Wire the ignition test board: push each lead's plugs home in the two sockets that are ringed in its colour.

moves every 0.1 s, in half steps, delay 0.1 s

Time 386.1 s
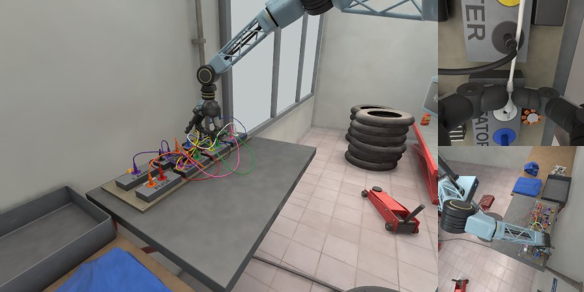C523 R481585486491599506419489558002t500485657i530607671m500510660r470595676e576456442

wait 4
Rt500507497i500503498m500488494r500503498
Rt500510494m500483489
Rt500511494i500502499m500481488r500502499
R500500500r500499500
R500486500i500499501r500498501
R500470500496500502500
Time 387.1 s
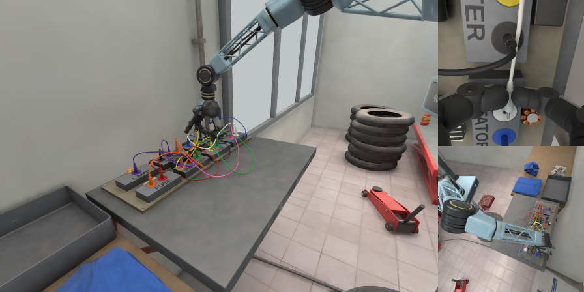C523 R481585486491599506419489558002t500485657i530609670m500510660r470597675e576456442

R502468501490500506500
R503482502482500508500
R504496505478500511500
R501498503477500512500e544544532
R502494504479500513500
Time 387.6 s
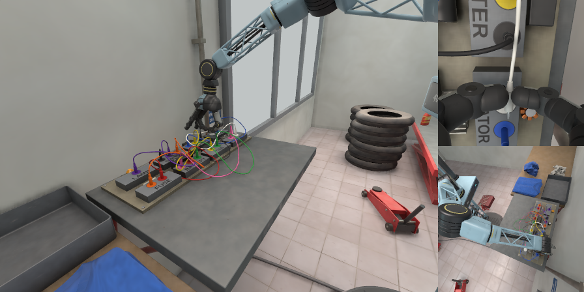C523 R481580486486599496420492559001t500485657i530607671m500510660r470595676e582457446

R503498502479500513500
R502498501480498511500
R502498501478498511500
R502498501478500511500
R502498504479500513500
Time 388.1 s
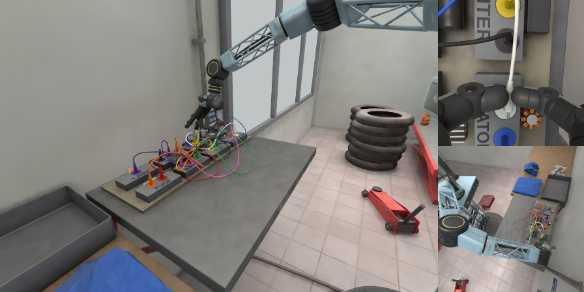C523 R481579486476595477420494559001t500485657i530606671m500510660r470595676e591468452

R502498501479500513500
R503498502480498511500
R501500503480498511500
R502500501477498512500
R503500502477500512500
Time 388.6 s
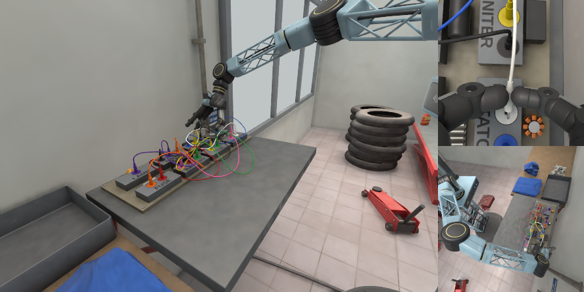C523 R481579487467586461420496559001t500485657i530606671m500510660r470595676e595479455

R502498501480500511500
R502498501480498511500
R500498500480498511500
R501502503480498511500
R502500501483498509500
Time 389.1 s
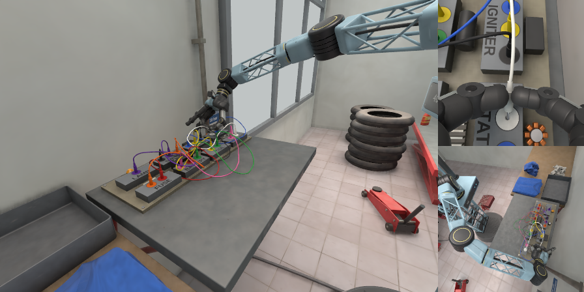C523 R482578487459573445419499559001t500485657i530606671m500510660r470595676e596492456

R500500500490500506500
hold
R501500498
hold
hold
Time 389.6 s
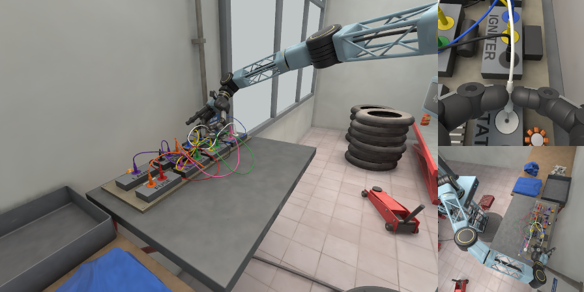C523 R482578487456567440419500559001t500485657i530606671m500510660r470595676e595498455

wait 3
R500508500
R502514501
R502514501
R502506501
R502502501
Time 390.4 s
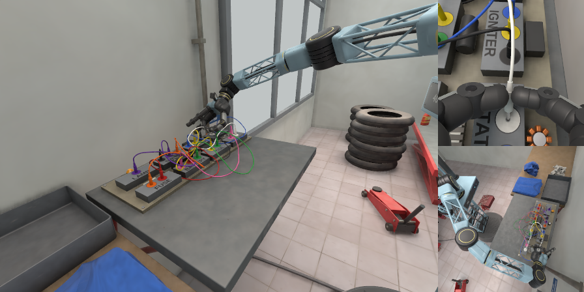C523 R482580487456567440419500559001t500485657i530606671m500510660r470595676e594499455

R501500503
R502500504
R504500505499500502500
R507498508496500502500
R507498511495500504500
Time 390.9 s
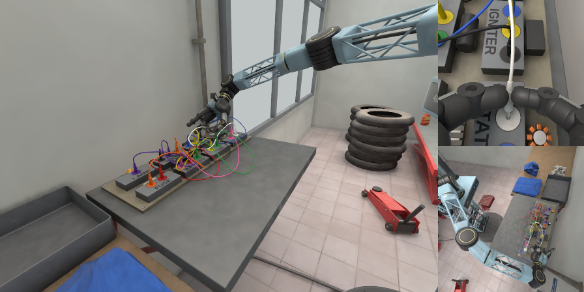C523 R483580487456567439419500558001t500485658i530606671m500510660r470595676e594500455

R510498515494500503500
R513498517493500505500
R514500520493500505500
R512500519493500505500
R510500515494500503500
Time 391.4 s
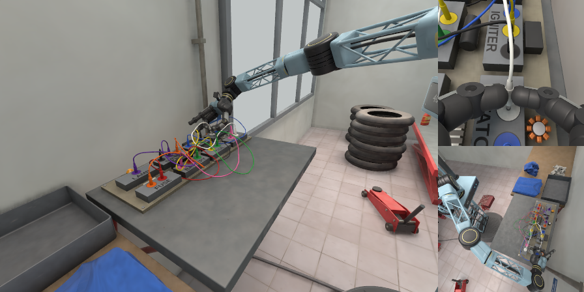C523 R485579490454561436419500558002t500485658i530606671m500510660r470595676e593504454

R510504510494500503500
hold
hold
hold
hold
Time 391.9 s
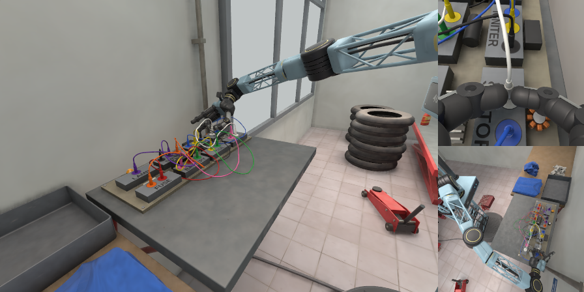C523 R487579493452557433419500558002t500485659i530606671m500510660r470595676e590508452

R500502500t500514491m500478485
Rt500520486m500470476r500501500
R498506499t500521485m500469475r500501500
R498512499t500523484m500468474r500499500
R497516501m500468474
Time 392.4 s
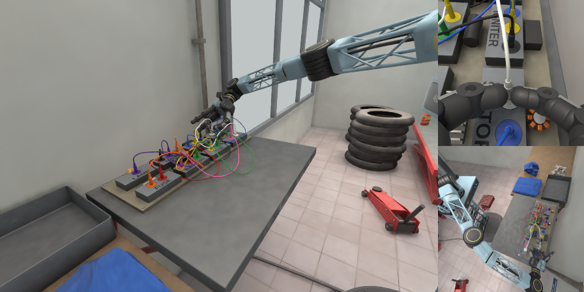C523 R487579493452557433419500558002t500484659i530606671m500509660r470596676e590509452

R499518502t500524482m500470477
Rt500525480m500473480
Rt500522484m500474482
hold
hold
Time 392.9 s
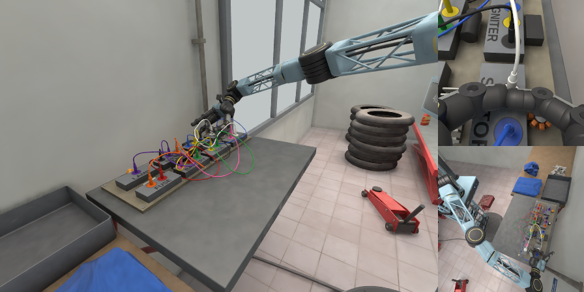C523 R487582493452557433419500558000t500487658i530606671m500504656r470594676e588511451

R498500499
Rt500515489i500505496m500483489r500508497
Rt500502496i500508494m500501499r500517491
Rt500492500i500516488m500514504r500522487
Rt500492500m500516504r500520486
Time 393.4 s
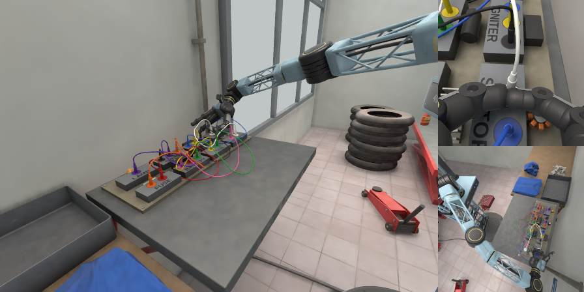C523 R486582493452557433419500558000t500486659i530607671m500504656r470602673e588511451

Ri500514489r500515489
Rt500496500i500508493m500509503r500510492
Rm500503501
hold
Ri500503497
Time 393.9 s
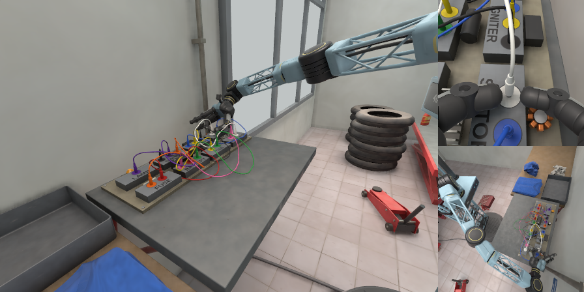C523 R486582493452557433419500558018t500479658i530622659m500520660r470624657e588511451

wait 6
R500498500
R499488497507500495500
R498476496516500488500e537442521
R498466495521500487500e539426524
R497470494520500489500e529432518
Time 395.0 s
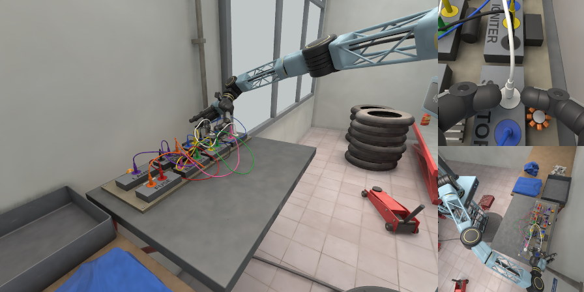C523 R486579492455564437419501558019t500478658i530622659m500520660r470625657e591505453

R499482497514500492500e515454511
Re507482504
hold
hold
hold
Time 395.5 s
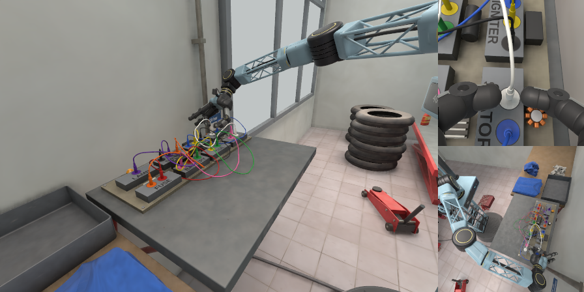C523 R486576492459571443419500558019t500478658i530622659m500520660r470625657e596496456

hold
R498500496t500502500i500502498m500498500
R495500493t500502499m500497499r500499501
R493500492t500505497i500499500m500492496r500495504
R495500493t500501499i500503497m500498499r500499500
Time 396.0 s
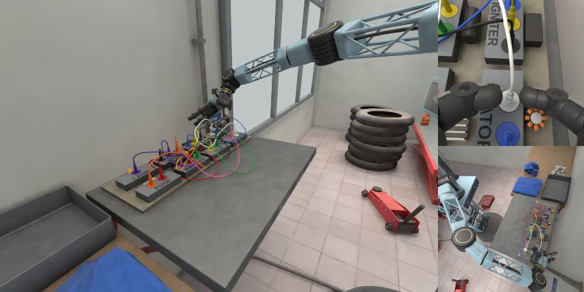C523 R485576491459571443419500558015t500479658i530621660m500518660r470624657e596495456

R496500495t500503499i500502499m500495498r500497503
Rt500499501i500505496m500503502r500503497
Rt500499501i500505496
hold
Rt500501501m500499501
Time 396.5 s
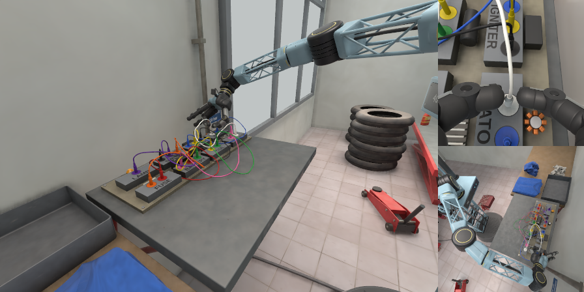C523 R485576490459571443419500558012t500481657i530624658m500517659r470621660e596495456

Rt500505500m500496500
Rt500505500m500495500
Rt500505500m500495500
Rt500504500m500495500
Rt500504500m500495500
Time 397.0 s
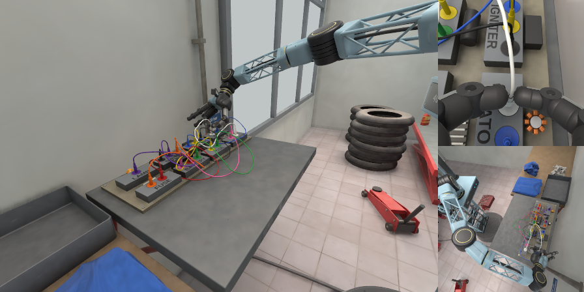C523 R485576490459571443419500558004t500485658i530623659m500512660r470619662e596495456

Rt500502498m500494497r500505496
Rt500511493i500499501m500481488r500502498
Rt500519487i500495504m500471478r500498502
Rt500521486i500491507m500468475r500493505
Ri500491507r500493506
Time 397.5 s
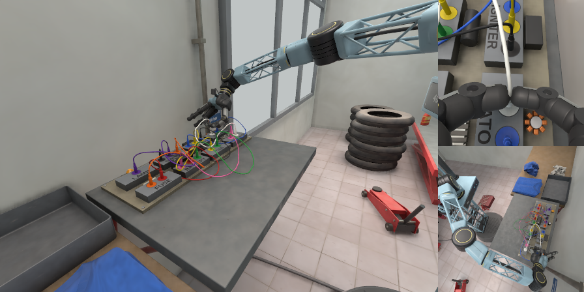C523 R485576490459571443419500558000t500487657i530620662m500509659r470618663e596495456

Ri500492506r500493505
R502500501500500500500t500520486i500492505r500492505
Ri500492505r500492505
Ri500493504r500493504
R501502503i500492504r500493504
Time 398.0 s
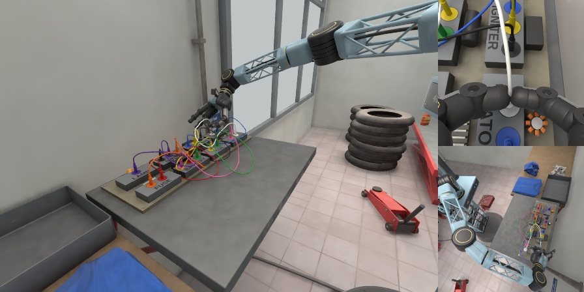C523 R485576490459571442419500558000t500488657i530607670m500509659r470606671e596495456

R500504504
R502506505i500494503r500495503
R502508504i500494503r500496502
R502508504
R502510504
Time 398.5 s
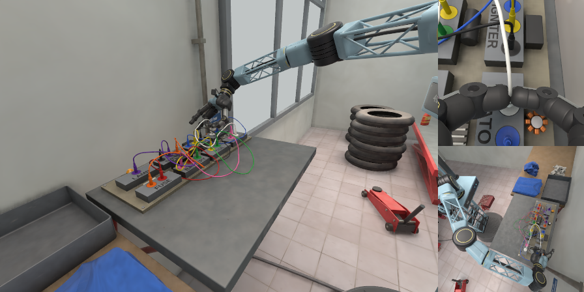C523 R485577490459570442419500558000t500488657i530598675m500509659r470599675e595496455

R501514503
R502518501i500498500r500499500
R500522500
R500526500
R498532499r500498501
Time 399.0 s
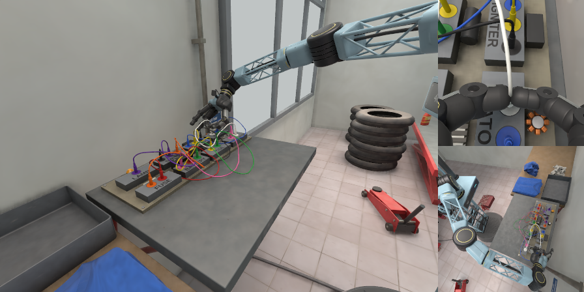C523 R485578490459570442419500558000t500488657i530594676m500509659r470597676e595496455

R498530499
R499534497
R499538497
hold
hold
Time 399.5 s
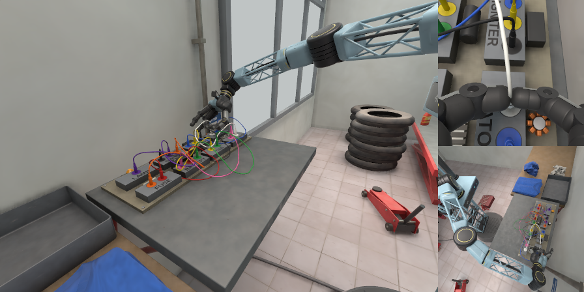C523 R485579490459571443419500558000t500488655i530594676m500509657r470595676e595497455

Rt500519489m500469479
hold
hold
hold
hold
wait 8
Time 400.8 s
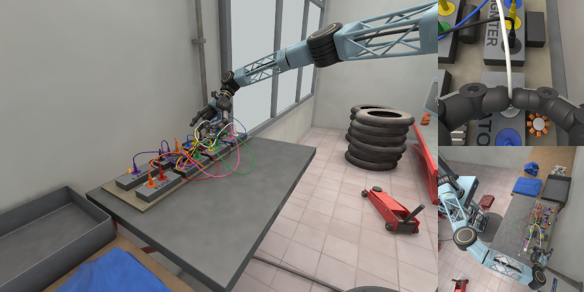C523 R485579490459571443419500558000t500488654i530594676m500509657r470595677e595497455

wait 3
R502526501t500516492i500503499m500473484r500502499
R502518501t500503501i500511495m500491498r500513493
R502512501t500482509i500522488m500519510r500519489
R502506501t500474511i500528482m500532512r500526482
R501504498t500470510i500520486m500536511r500520485
Rt500480505i500511491m500522505
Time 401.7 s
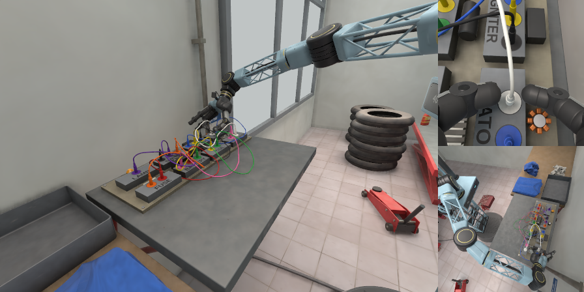C523 R485580490459571443419500558033t500472663i530618663m500528667r470616664e595497455

Rt500490501m500507500
R500500500t500497500m500499499r500502499
R501490503507500495500
R504476505516500488500
R508460509526500483500
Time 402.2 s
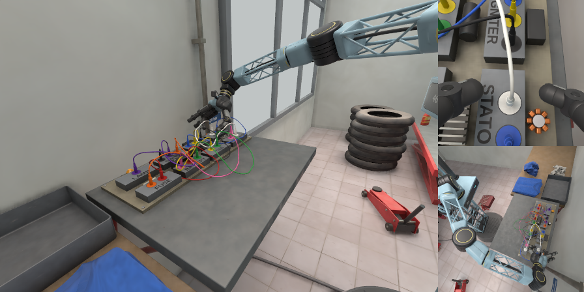C523 R485578491460573445419500558060t500458667i530624657m500541669r470625656e595495455

R510454510531500478500t500499500e505408498
R511446509534496476500e497396489
R512442495537492475500
R515436465536478477500
R520430433534466480500
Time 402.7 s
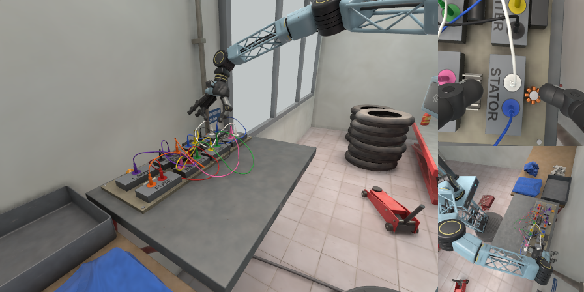C523 R488566492478592467417500555060t500457667i530625657m500541669r470625657e596471454

R524428413532458484500
R526430405533454486500e509370455
R528434401532452488500e511378449
R527442400533452491500e509384443
R527456400532454493500
